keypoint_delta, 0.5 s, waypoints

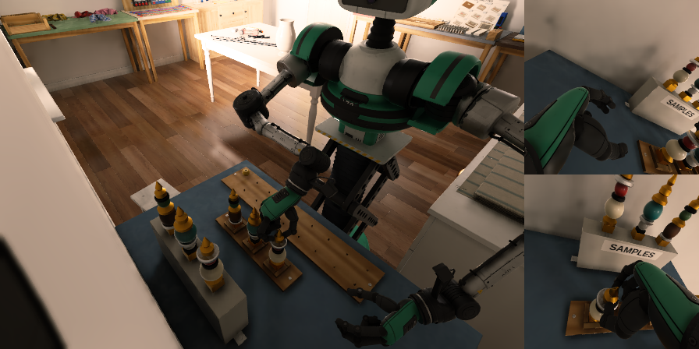R 44 569 404, 6 96 -26, -95 -3 -31, 10, tips 18 29 106, 18 64 108, 6 45 63, -10 43 56, -22 42 51. L 194 612 253, -82 34 46, 49 -1 87, 63, tips 15 -8 125, 24 -86 126, 6 -85 126, -10 -40 66, -21 -39 59. Base. Camera 702, 0 66 76, 100 -1 0

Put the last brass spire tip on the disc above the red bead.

R503499499502501499482501504t499492501i499508500m500500502r500500501l501499501 L500500500501500503497500495t500500500i500500500m500501500r500500500l500500499 B500500500
